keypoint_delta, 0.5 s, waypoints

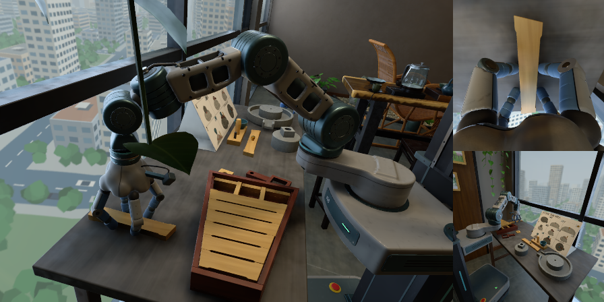R -179 461 506, 0 100 0, -86 0 -50, 57, tips 0 -38 157, 38 0 157, 0 38 157, -38 0 157. Base. Camera 482, 5 46 89, 100 -10 0

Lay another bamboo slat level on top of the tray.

R511445504487500492512500507t500508498i487500496m500489497r511500497 B500500500
